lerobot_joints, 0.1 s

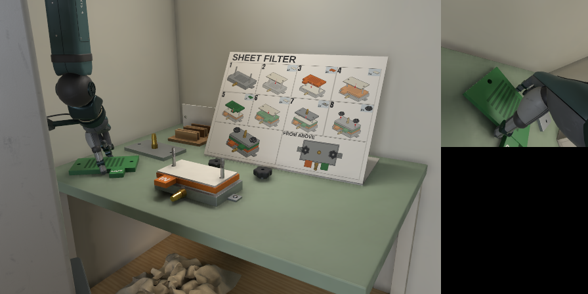R joints 35 70 112 -41 -17, 446 -262 15, -7 -16 -98, 93 -37 0, 61, tips 15 -5 125, 15 98 126, 7 43 67. Torso joints 867. Base. Camera -528 -105 361, 85 -42 -32, -45 -89 -2
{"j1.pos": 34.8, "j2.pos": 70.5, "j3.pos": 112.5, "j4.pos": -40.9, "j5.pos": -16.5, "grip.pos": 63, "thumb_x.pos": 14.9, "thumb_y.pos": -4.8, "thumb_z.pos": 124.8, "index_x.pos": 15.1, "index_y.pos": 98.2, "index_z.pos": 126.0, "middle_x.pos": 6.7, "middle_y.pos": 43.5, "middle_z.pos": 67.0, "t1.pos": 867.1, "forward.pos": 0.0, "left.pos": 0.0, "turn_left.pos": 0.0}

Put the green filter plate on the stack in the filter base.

{"j1.pos": 34.7, "j2.pos": 70.5, "j3.pos": 112.4, "j4.pos": -40.9, "j5.pos": -16.5, "grip.pos": 45, "thumb_x.pos": 15.9, "thumb_y.pos": 28.5, "thumb_z.pos": 124.8, "index_x.pos": 17.3, "index_y.pos": 63.5, "index_z.pos": 127.2, "middle_x.pos": 6.7, "middle_y.pos": 44.5, "middle_z.pos": 65.0, "t1.pos": 867.1, "forward.pos": 0.0, "left.pos": 0.0, "turn_left.pos": 0.0}
